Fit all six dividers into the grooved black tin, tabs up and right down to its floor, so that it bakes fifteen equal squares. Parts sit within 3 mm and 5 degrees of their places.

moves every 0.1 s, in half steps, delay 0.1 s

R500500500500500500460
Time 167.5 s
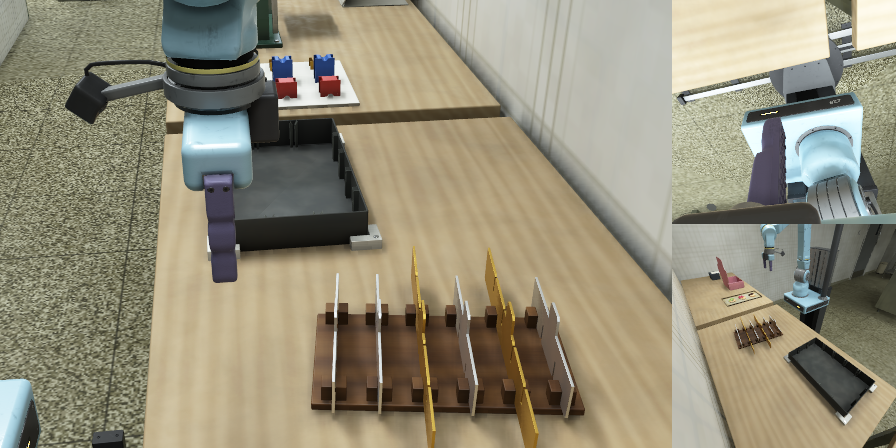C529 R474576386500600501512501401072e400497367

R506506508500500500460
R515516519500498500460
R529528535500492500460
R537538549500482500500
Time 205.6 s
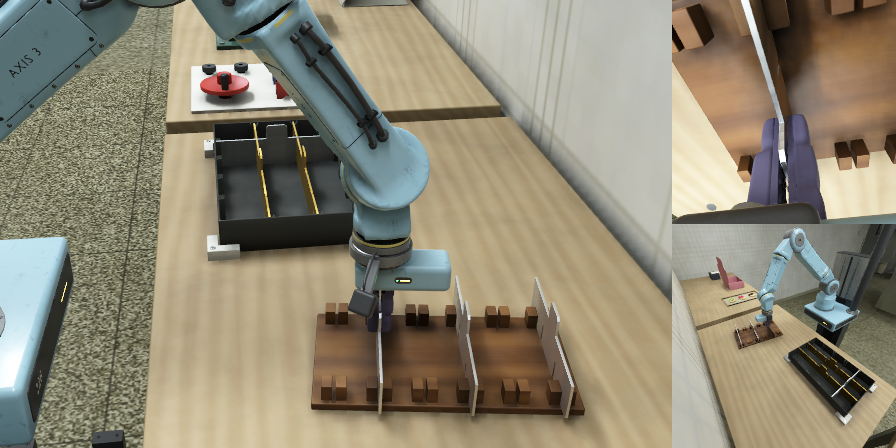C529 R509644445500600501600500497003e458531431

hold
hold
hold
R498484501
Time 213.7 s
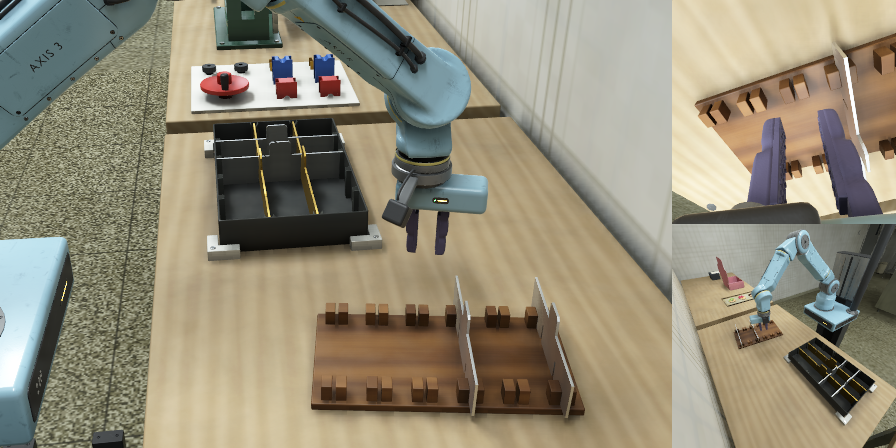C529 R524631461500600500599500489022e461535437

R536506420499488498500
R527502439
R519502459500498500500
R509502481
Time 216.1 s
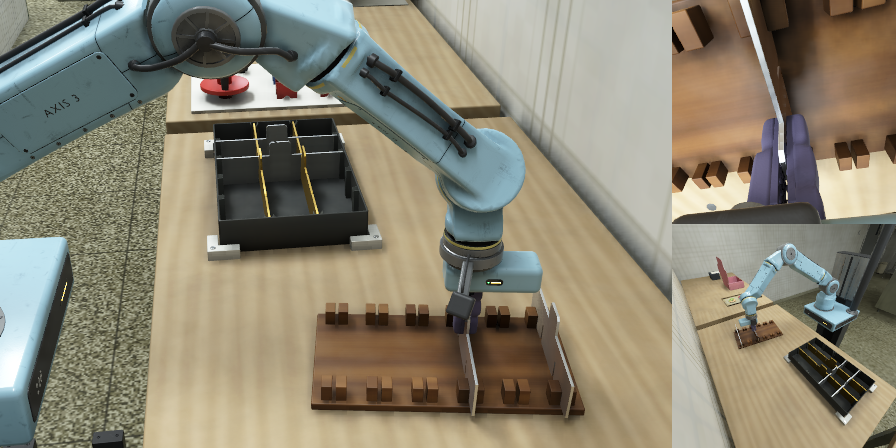C529 R534644444501600501600499497002e469546429

R499464498
R498442501
R497426503
R488418521500504500500
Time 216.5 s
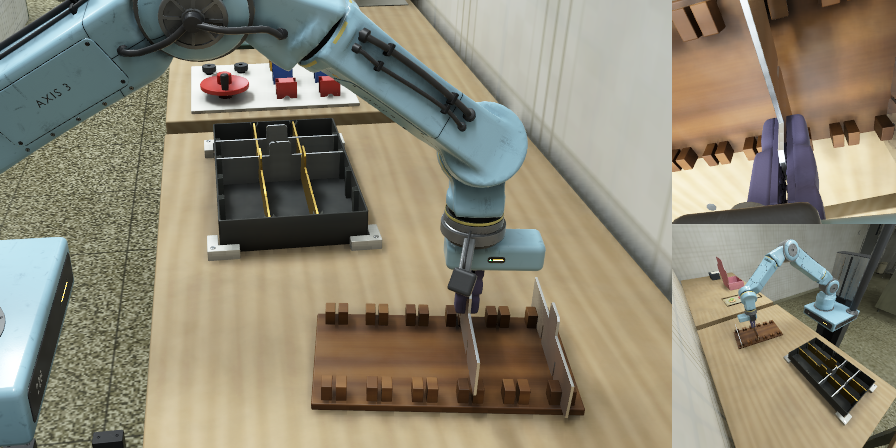C529 R534632444501600501600499497002e465540430

R476422544500510500500
R463442569498520501500
R456468582499528503500
R456488582500532500500
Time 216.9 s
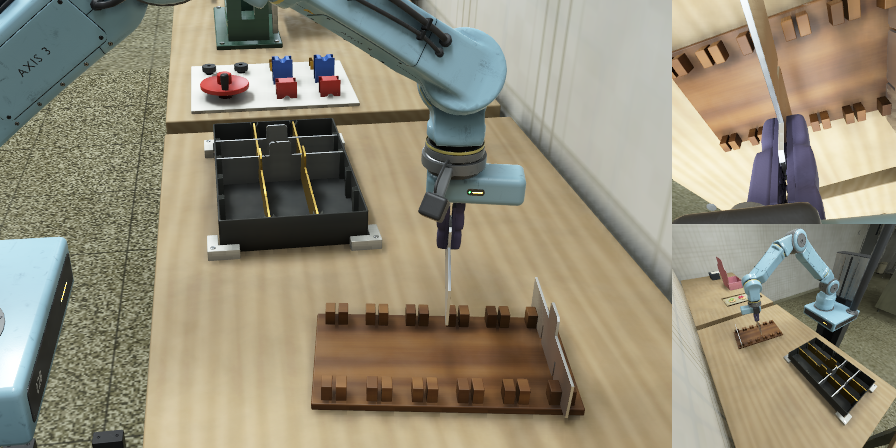C529 R526620458500600501598500483002e457530438

R458496576500536500500
R459498575500536500500
R460498577500536500500
R459500575500536500500
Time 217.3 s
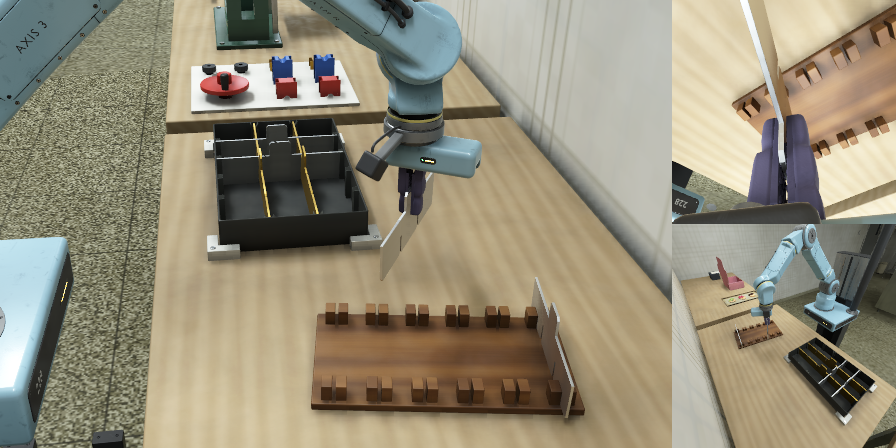C529 R517619475501600501590500456002e452526449

R459500575500536500500
R459500575500536500500
R458500576500536500500
R458500576500536500500
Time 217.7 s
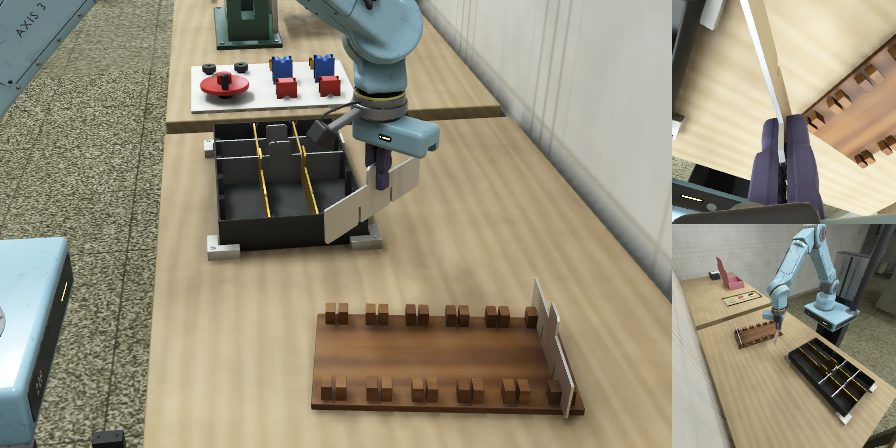C529 R508619492500600500574500433002e448524460

R460500573500536500500
R459500575501536502500
R459500575501536502500
R459500575500536500500
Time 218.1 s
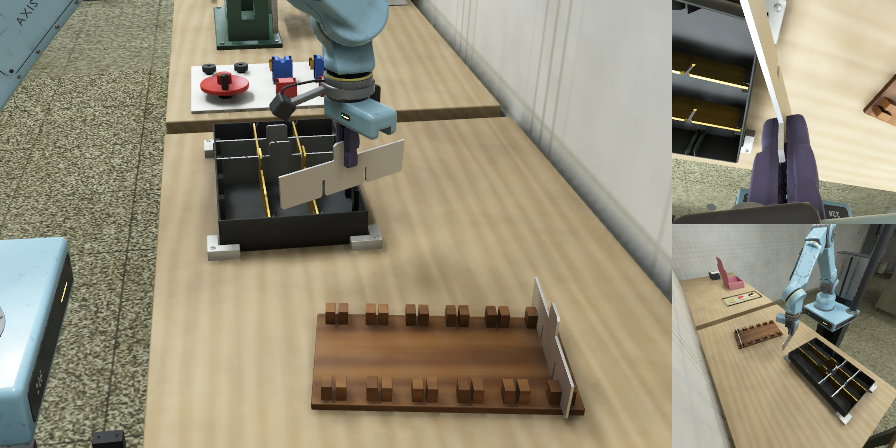C529 R499620508500600501552501415002e443523470

R459500574500536500500
R457500579500538500500
R457500581500536500500
R453504585500530500500
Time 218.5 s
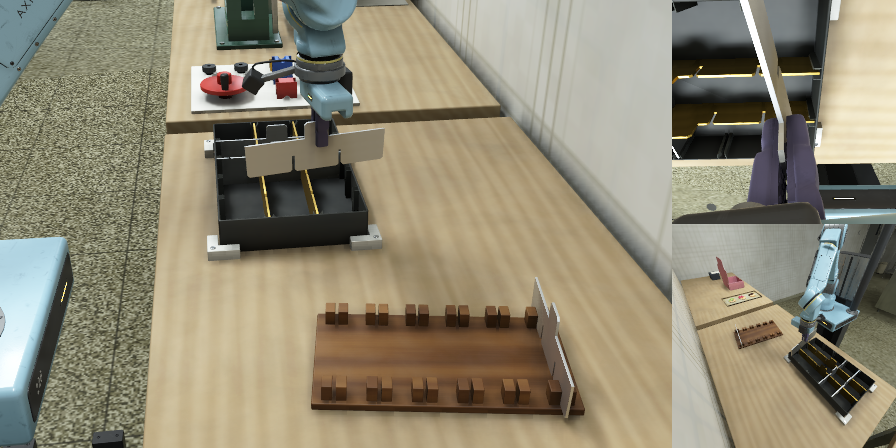C529 R489620525500600500527500404002e437524482

R449510591500524500500
R456526582500516500500
R465542564
R481546535
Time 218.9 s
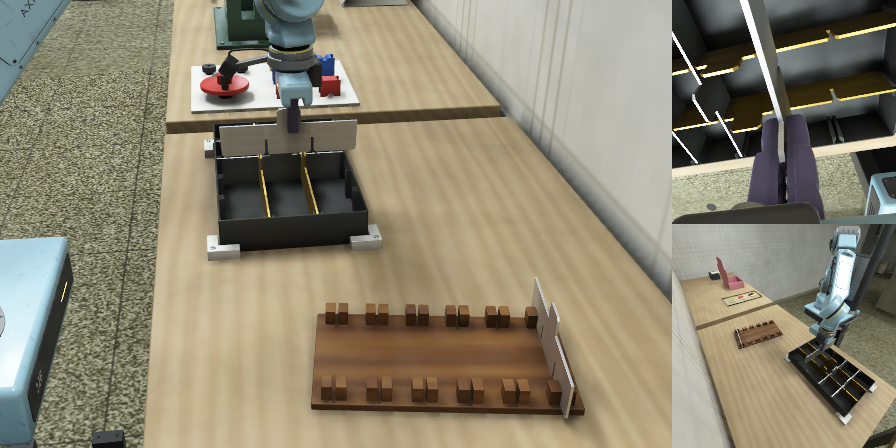C529 R480625543500600500514500401002e433530494

R494538511502500499500
R500522500
hold
hold
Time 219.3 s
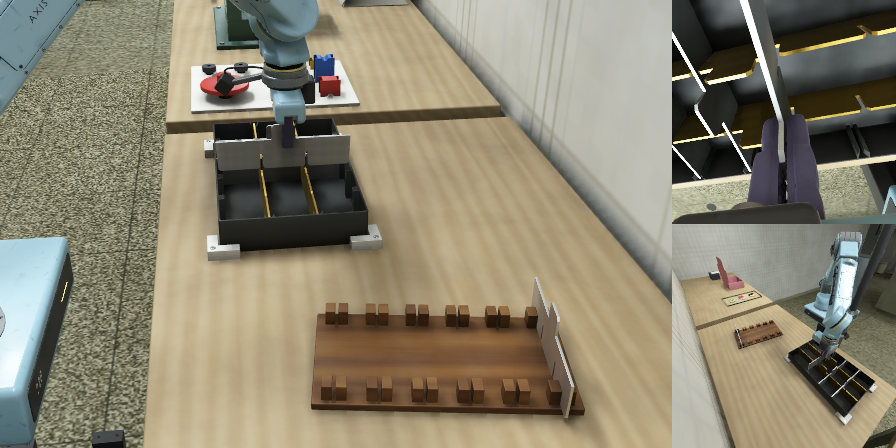C529 R479631545500600501514501401002e434532496

hold
R502508499
R500516500
R500520500
R500518500
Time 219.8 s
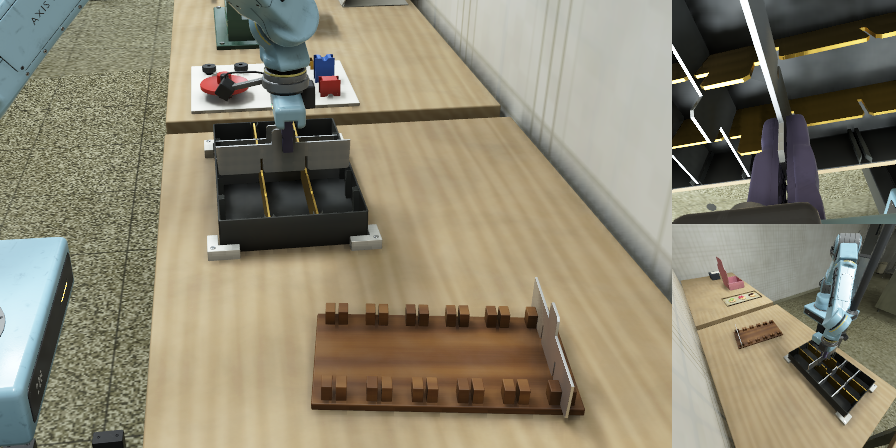C529 R479634545500600501514501401002e435534496

R500522500
R500530500
R500536500
R500536500
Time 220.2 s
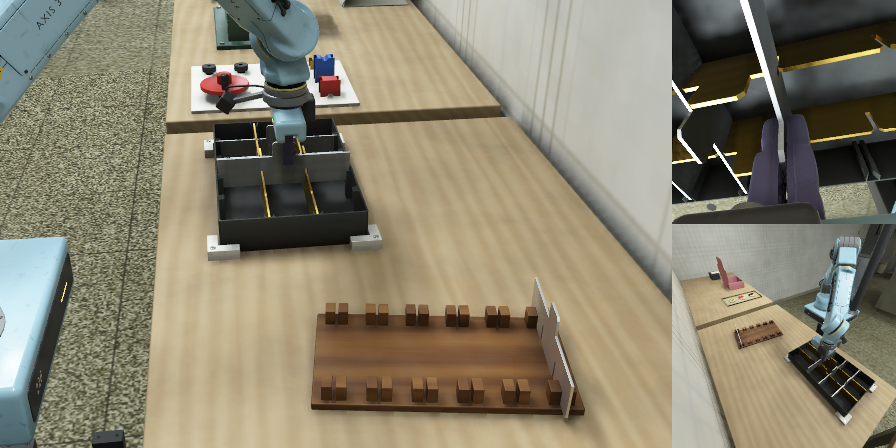C529 R479640545500600501514501401002e437537498

R500528500
R500522500
R500514500
R500512500
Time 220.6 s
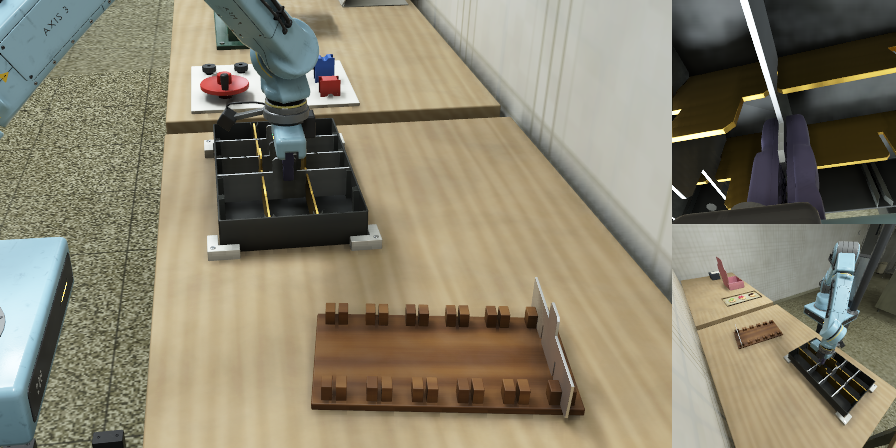C529 R479645545500600501514501401002e438540500

hold
hold
R500500500
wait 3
R500500500500500500516
hold
hold
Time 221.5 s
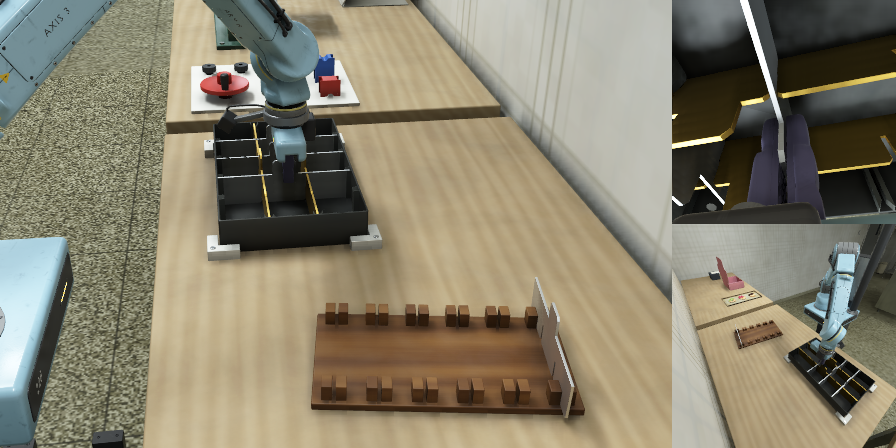C529 R479646545500600501514501401007e438540500

hold
hold
R500488504
R499472507
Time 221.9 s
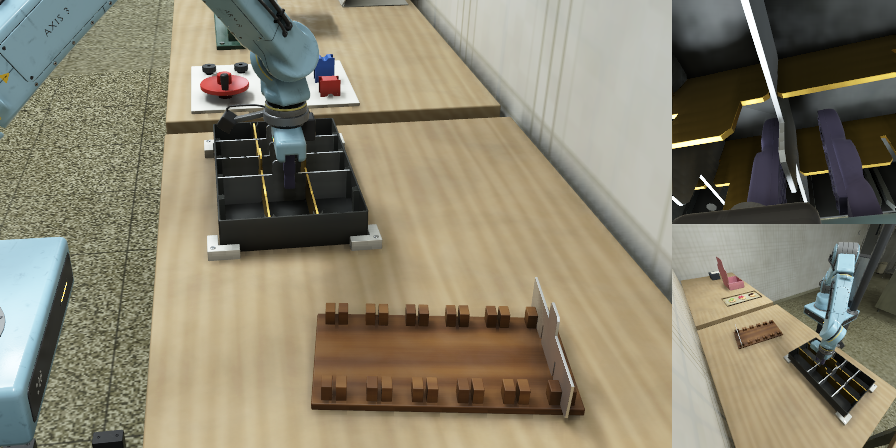C529 R479646545500600501514501401022e438540500

R499444507
R501422502
R517424479500494500500
R539438451498488501500
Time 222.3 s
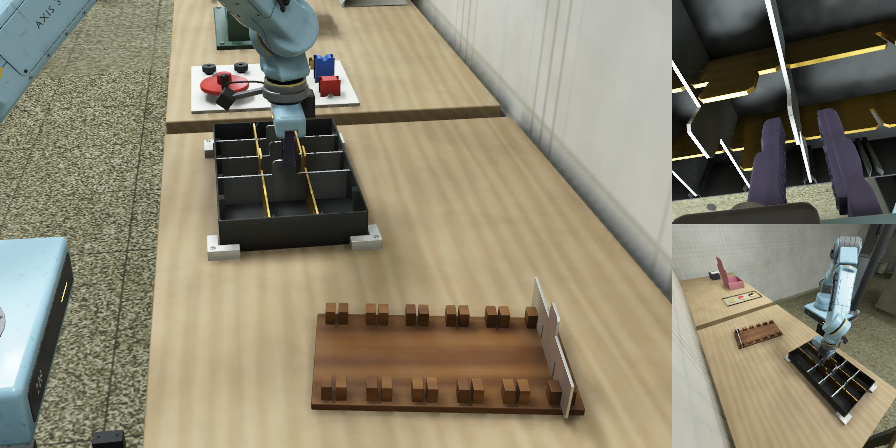C529 R479632545500600501514501401022e435532495

R556462429499482503500
R559484423501474502500
R560498420500468500500
R558504423500466500500
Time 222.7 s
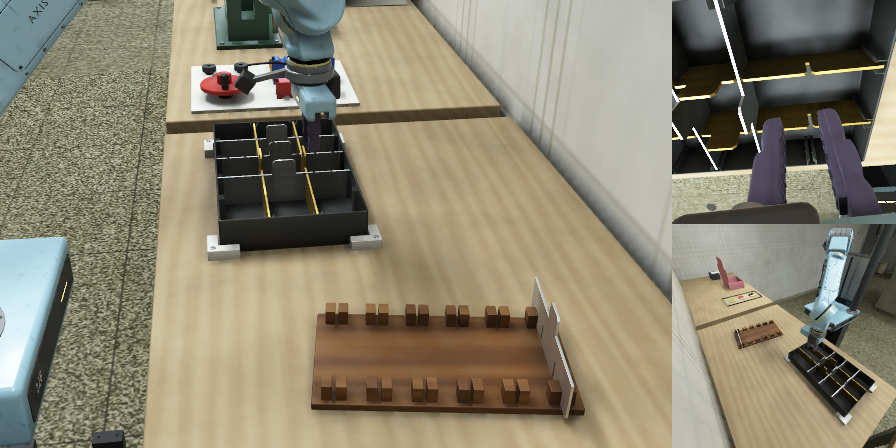C529 R491625530500600501531501405022e441529484

R557506426500466500500
R557506426500466500500
R558506423499466498500
R556506424499466498500
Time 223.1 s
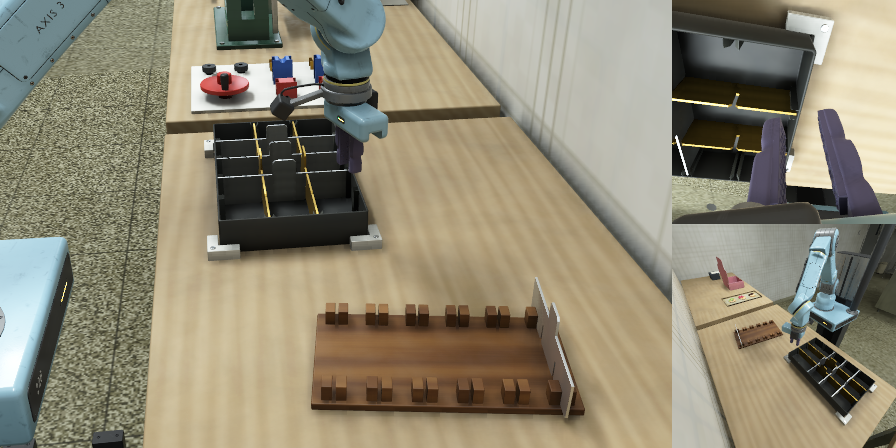C529 R504626513500600501555501416022e449530473

R557506426500464500500
R558506425500464500500
R558506423500466500500
R555506427500466500500
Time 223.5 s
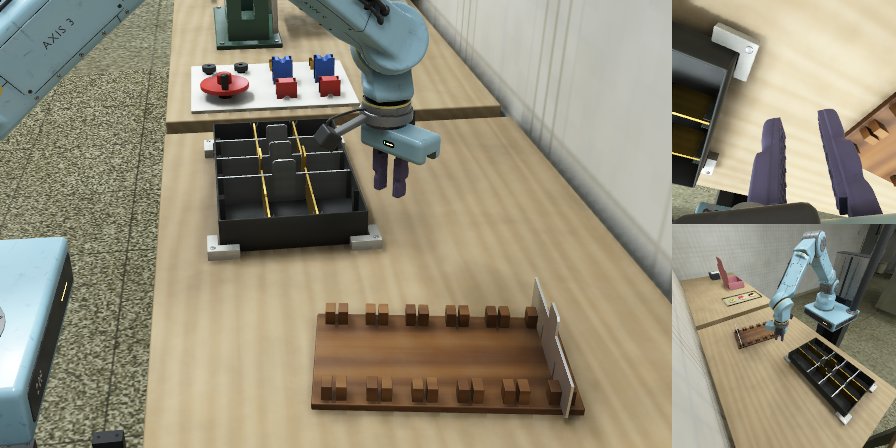C529 R516628497500600501575500434022e457534462

R557506426500466500500
R555506427500466500500
R558506423500464500500
R557506426500464500500
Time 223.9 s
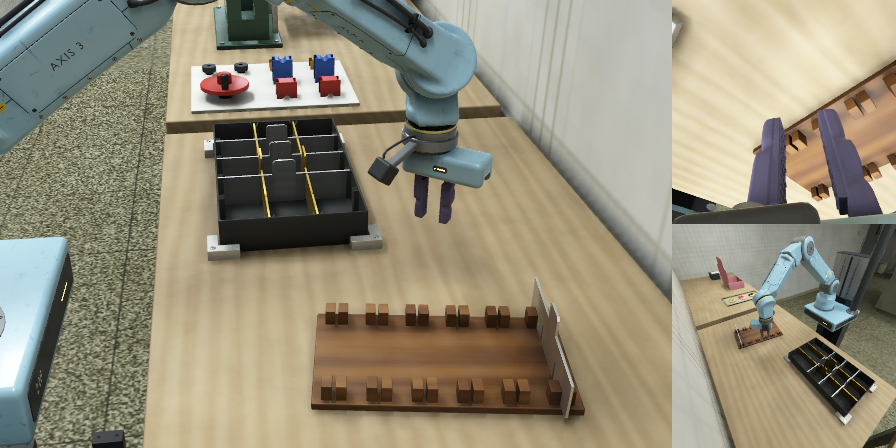C529 R529629480500600501590500457022e464540451

R557506426499466498500
R557506426499466498500
R558508423500468500500
R561508417500472500500
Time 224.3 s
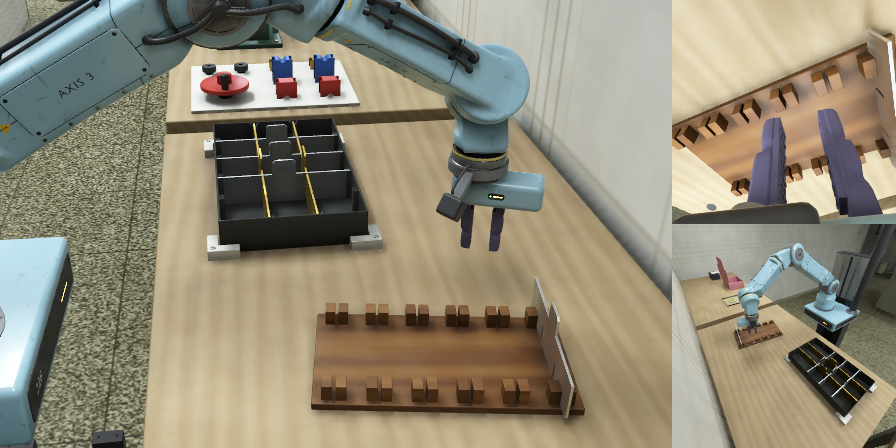C529 R542630464500600500598500482022e470549442

R559506421500478500500
R557506426500486500500
R543506445502494499500
R529504463
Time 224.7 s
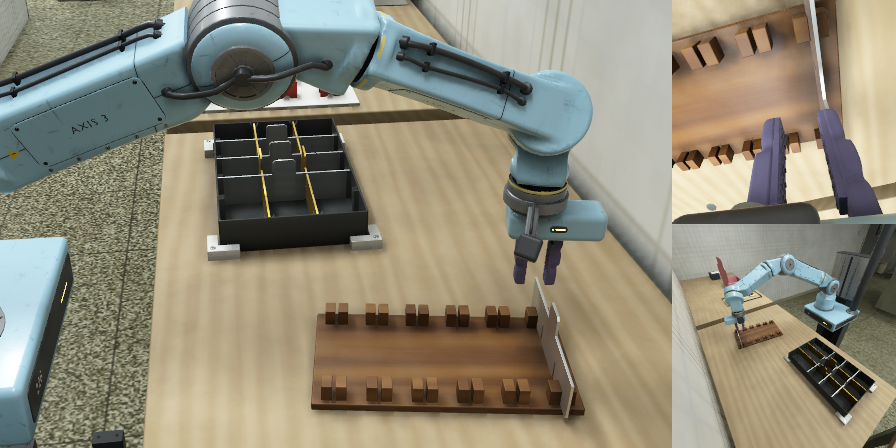C529 R554632447500600501600500496022e476561435

R515500480500498500500
hold
hold
hold
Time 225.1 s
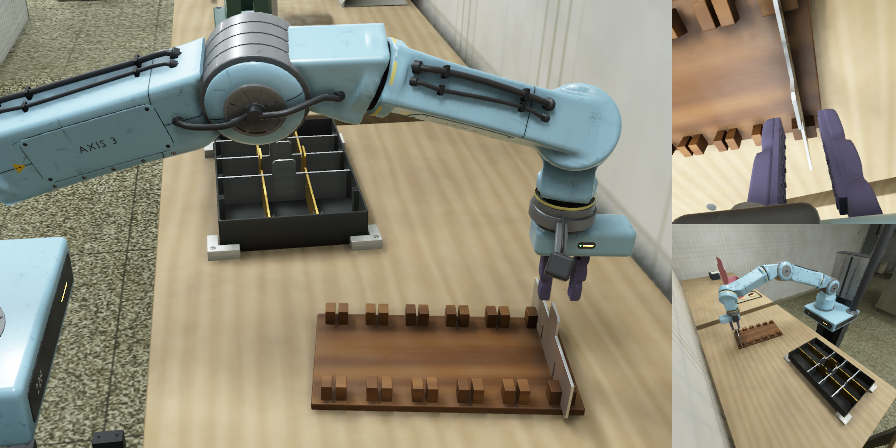C529 R557632443500600501600500498022e478564435

R502518499
R504536500
R506546499
R507544501
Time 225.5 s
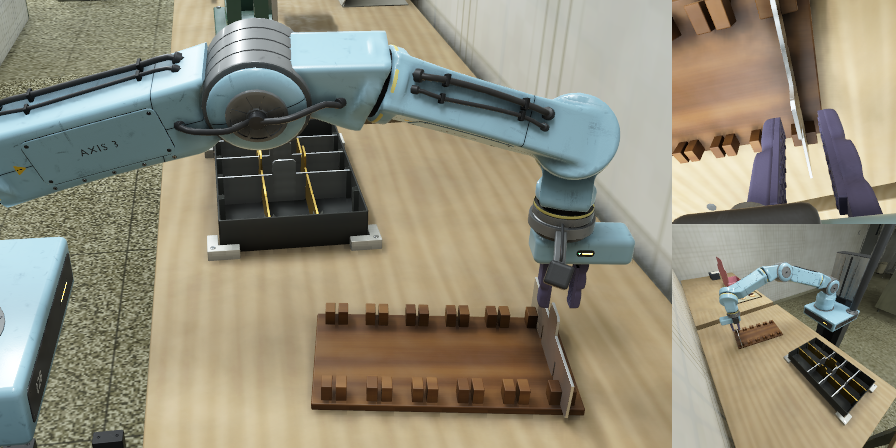C529 R558637443500600501600500498022e479568435

R506538499
R504526500
R502514499
hold
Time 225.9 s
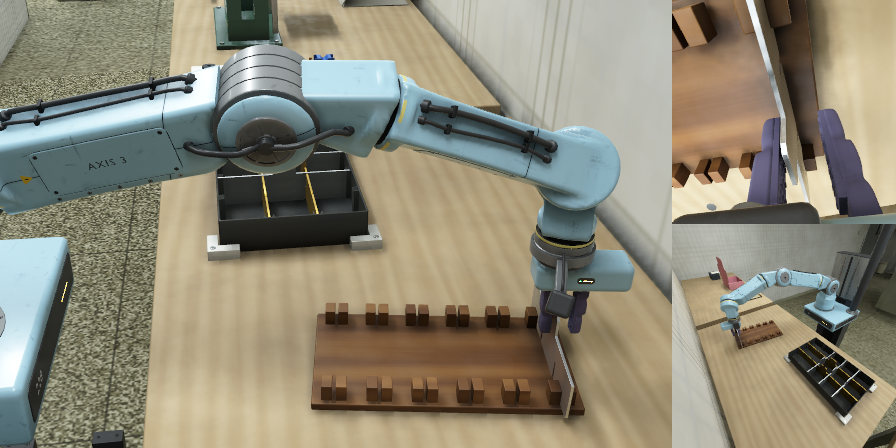C529 R559644443500600501600500498022e480573435

R500500500498500501500
R500498500498500501478
R500500500500500500500
hold
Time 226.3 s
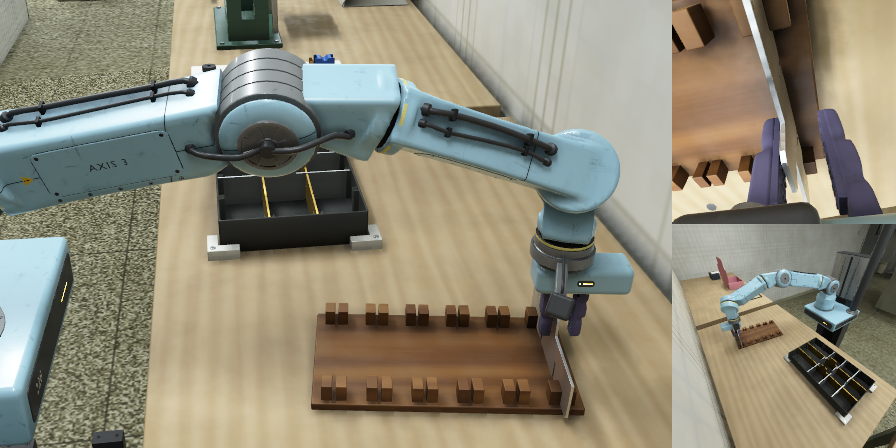C529 R559644443500600500600500498018e480573436

R500500500
hold
hold
hold
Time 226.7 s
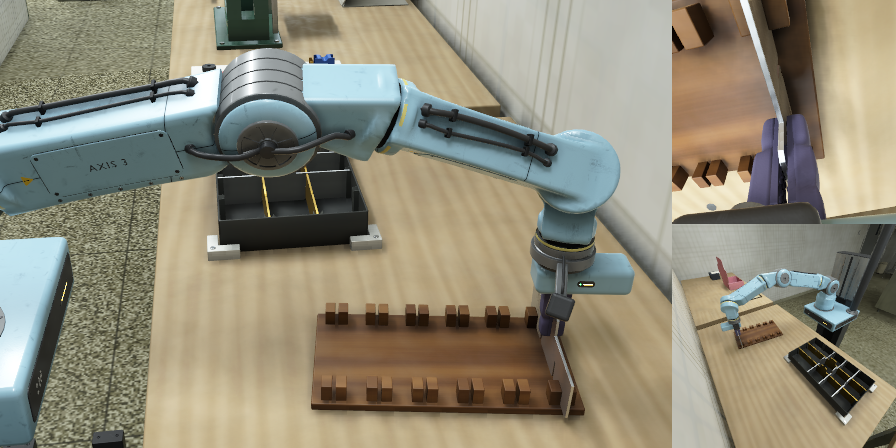C529 R559644443500600500600500498002e480573435

hold
R500484500
R500466500
R500442500
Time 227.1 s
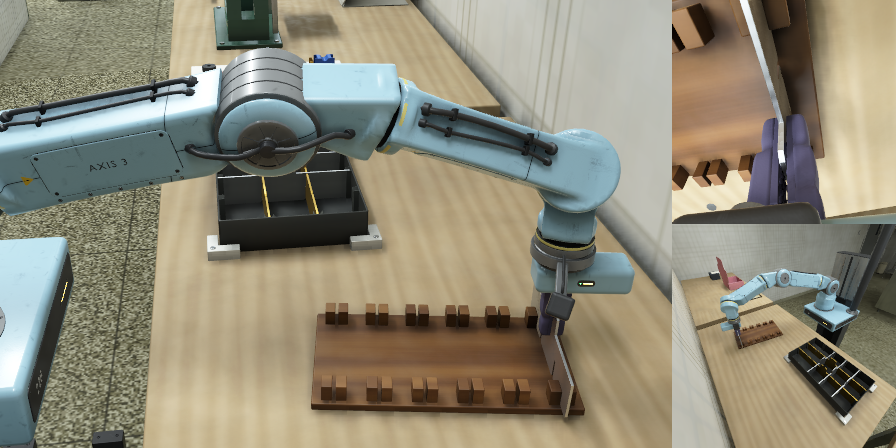C529 R559642443500600500600500497002e480572436

R497426503
R483416516500504500500
R466420535500510500500
R449440556500520500500
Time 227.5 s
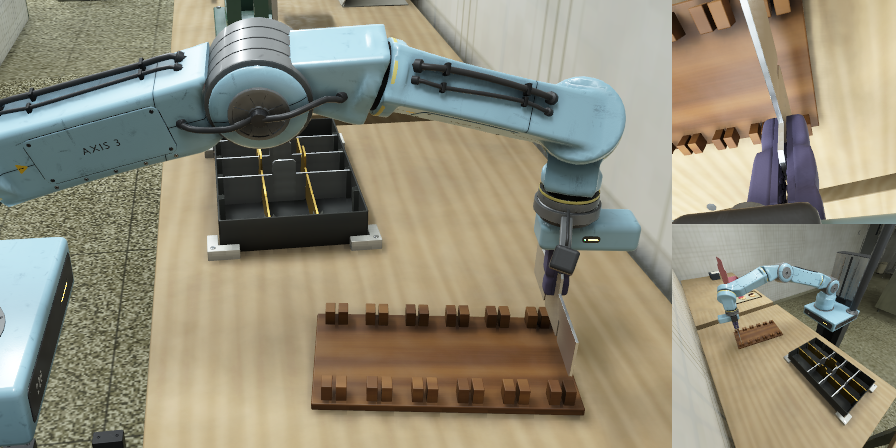C529 R556626446500600500600500495002e475559437

R438468567500528500500
R436486568500532500500
R439494565500536500500
R443498563500536500500
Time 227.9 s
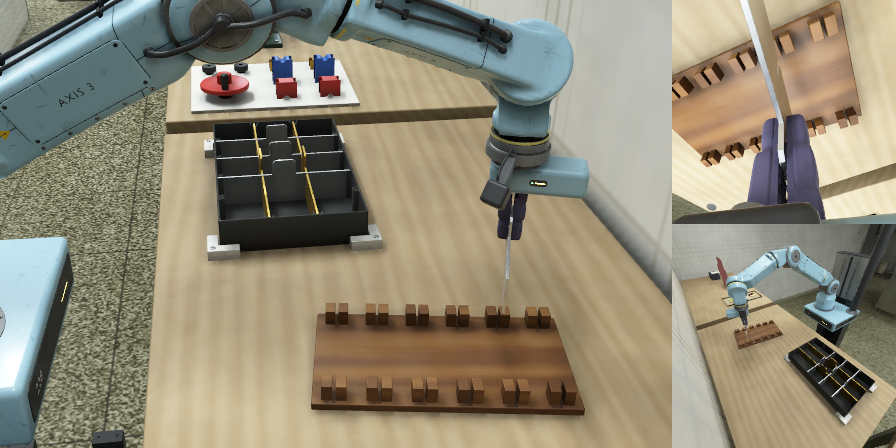C529 R543619460501600500596499473002e466542443

R443500563501536502500
R441498564501538502500e470464531
R443498563498536501500e470468531
R443500563498536501500e470470536
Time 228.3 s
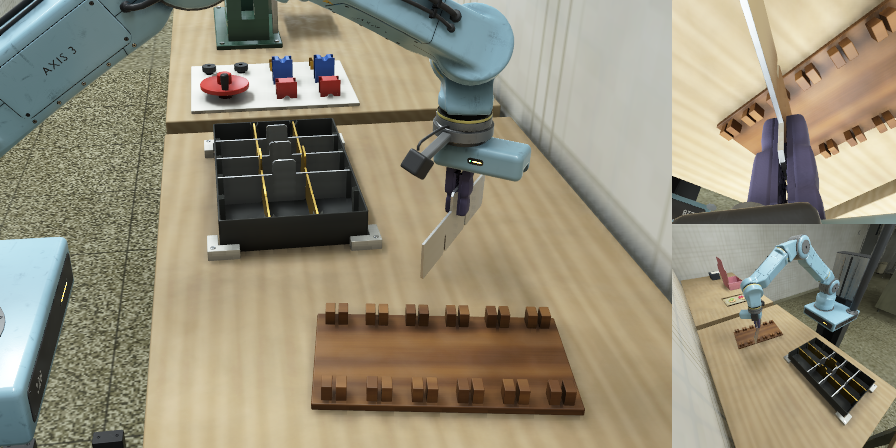C529 R530619474500600501585500447002e460534450

R441500564500536500500e467470539
R442498561500536500500
R441500564500538500500
R441500564500536500500
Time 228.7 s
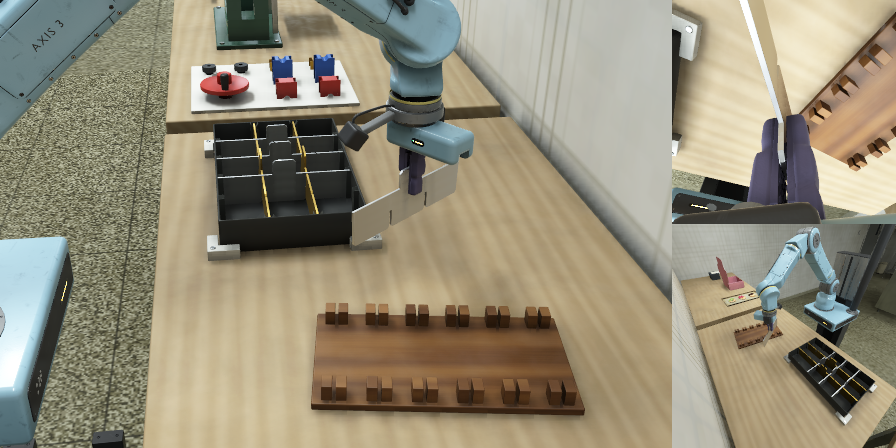C529 R517619488500600500567500425002e452528459

R441500564500536500500
R443500563501536502500
R443500563501536502500
R441500564500536500500
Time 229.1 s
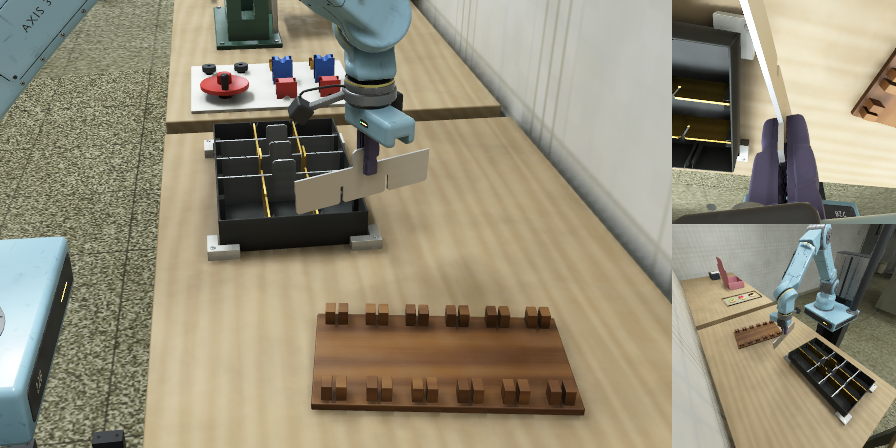C529 R504620502499600501543501410002e445524468

R438498567500534500500
R432502573500530500500
R430510573500524500500
R436526568500516500500
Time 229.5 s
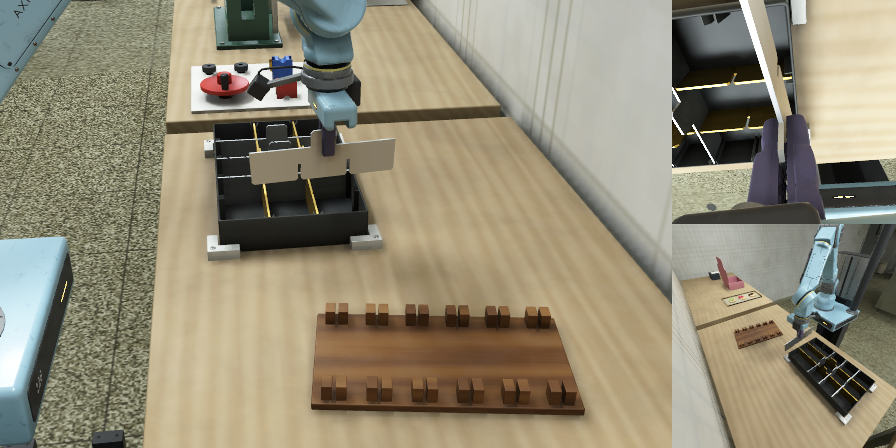C529 R490620517500600501520501402002e437522478

R450542555
R473546532501502502500
R490540511
R500522500
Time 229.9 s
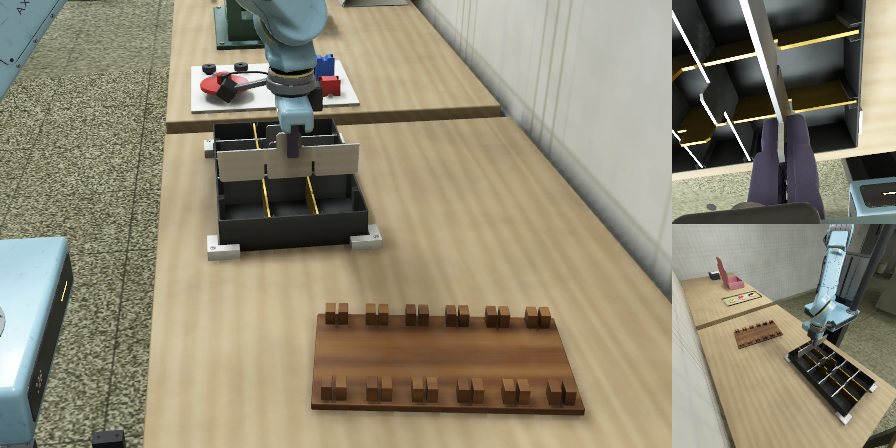C529 R481629527499600501514501401002e436526485

hold
hold
R499498498
R499500498
R500508500499500498500
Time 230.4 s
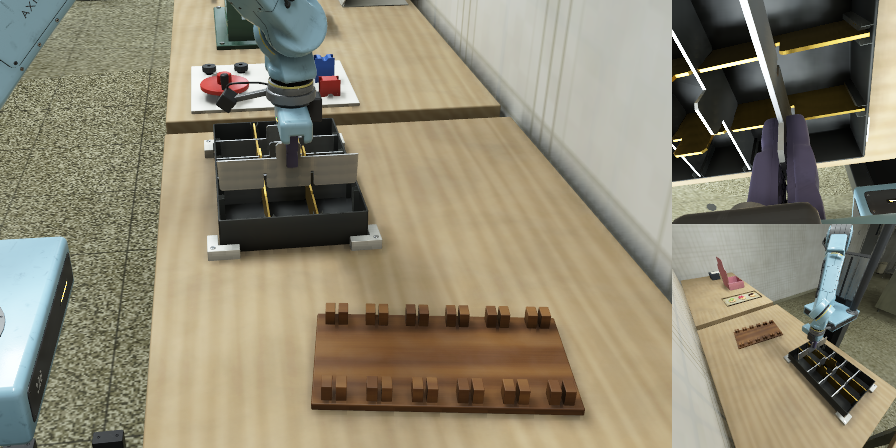C529 R481631527499600501514501401002e437526485

R501514502
R501518502
R500520500
R498526501
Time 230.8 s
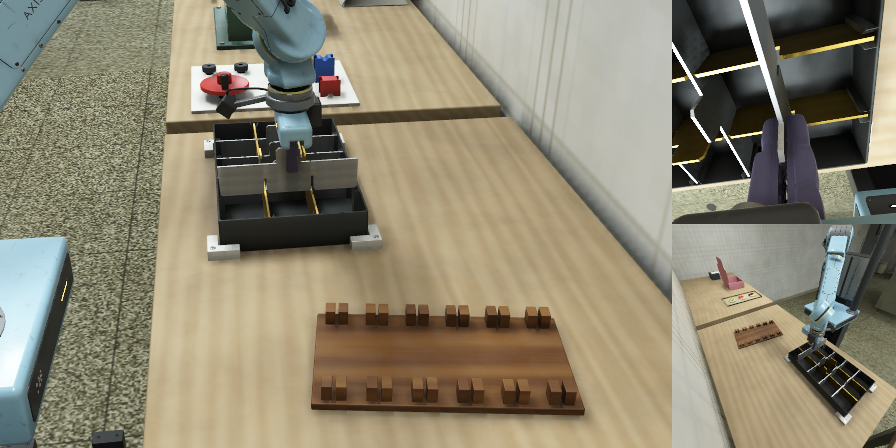C529 R481634527500600500514501401002e438528487

R498530501
R500532500
R500536500
R500530500
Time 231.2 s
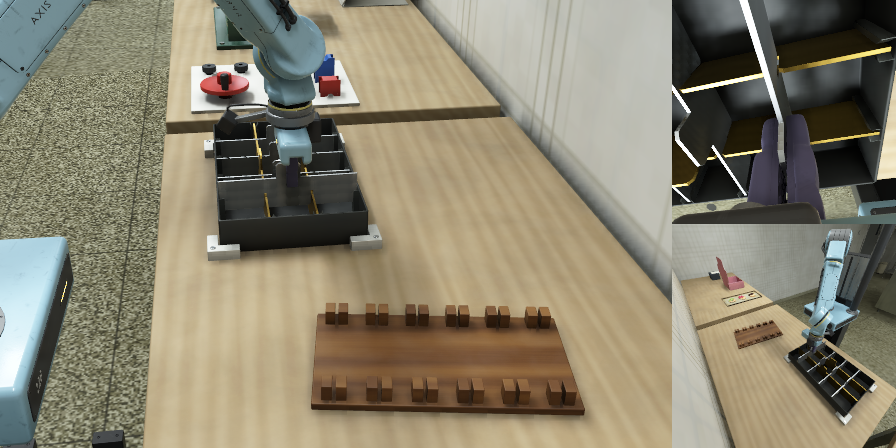C529 R481641527500600500514500401002e440532489

R500524500
R500516500
R500512500
hold
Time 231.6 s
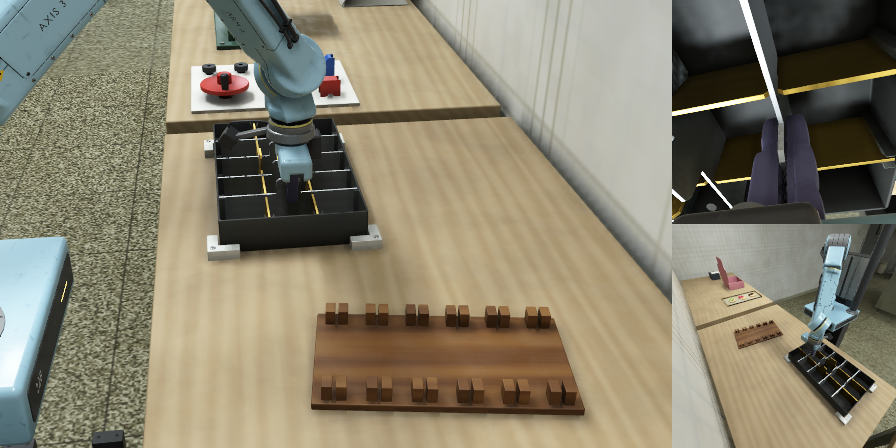C529 R481646527500600500514501401002e442534490

hold
hold
R500500500
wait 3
R500500500500500500516
hold
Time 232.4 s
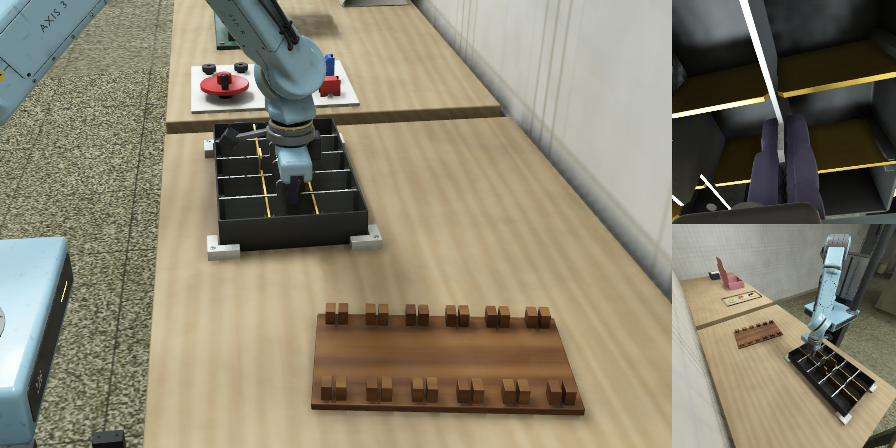C529 R481646527499600500514501401003e442534490

hold
hold
R501494502
R500478504
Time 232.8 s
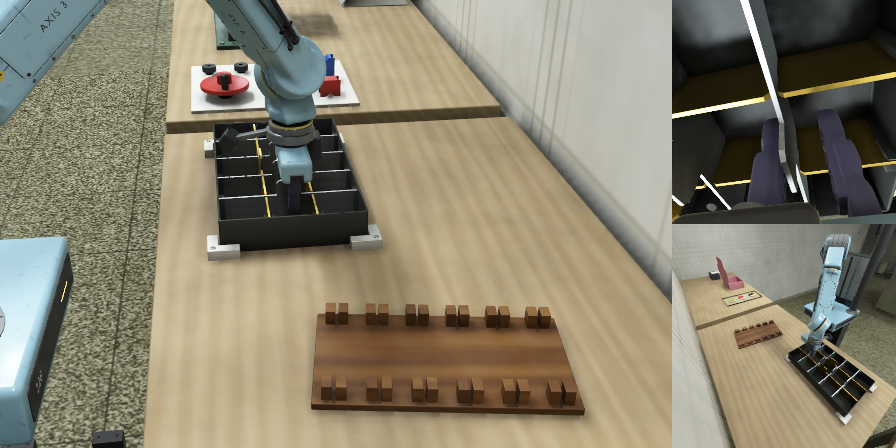C529 R481646527499600500514500401022e442534490

R499456507
R498426505
R490408502
R472402497
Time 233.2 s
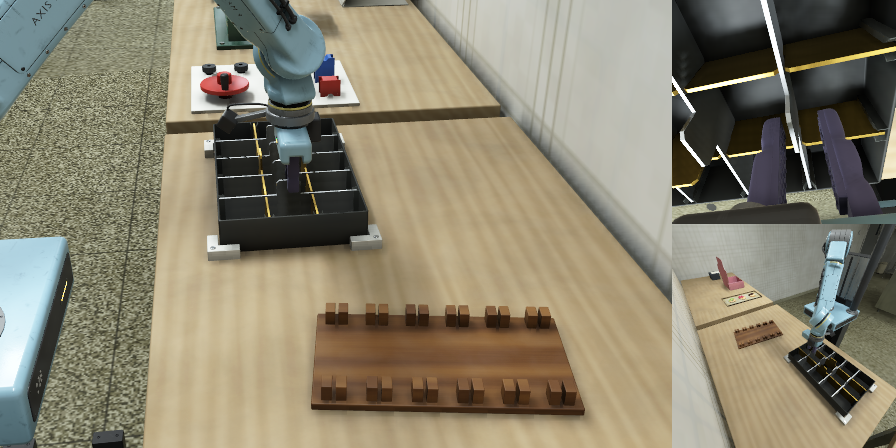C529 R481633528500600501514501401022e436526486

R454412495500500500500
R438426493
R435444492
R447462495500500500500
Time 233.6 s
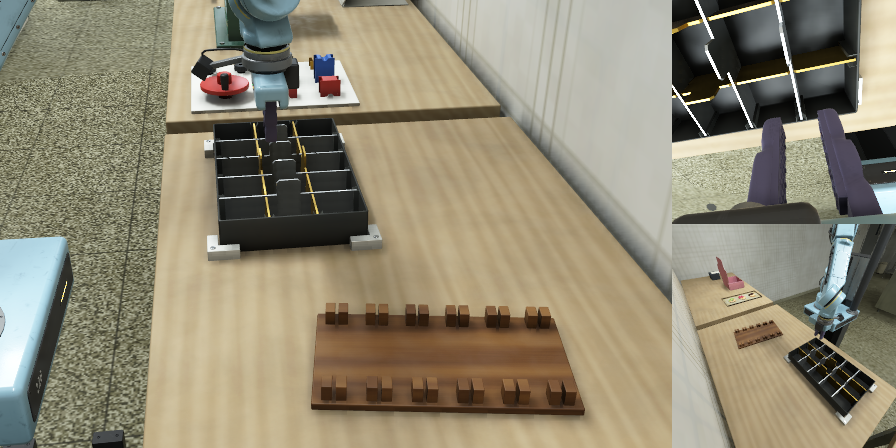C529 R469615527500600501514501401022e423515479

R468478497
R487492499
hold
hold
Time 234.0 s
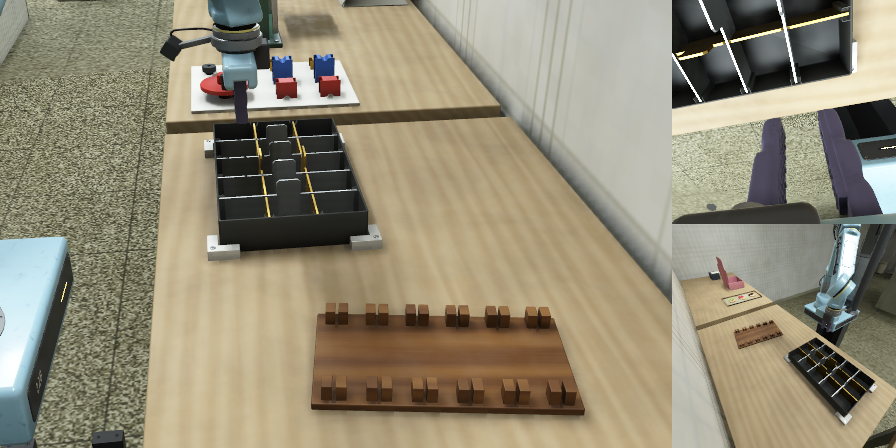C529 R464611527500600501514501401022e420512478

hold
hold
hold
hold
